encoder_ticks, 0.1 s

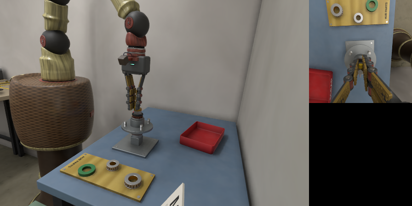R joints 36 14 29 96 0 41 -104, 468 -313 185, 0 1 -100, -93 38 1, 10. Torso joints 288. Base. Camera 522 -939 378, 3 96 -28, 100 -2 6
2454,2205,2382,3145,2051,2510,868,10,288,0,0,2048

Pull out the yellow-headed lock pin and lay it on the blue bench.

2455,2205,2382,3144,2051,2508,870,0,288,0,0,2048
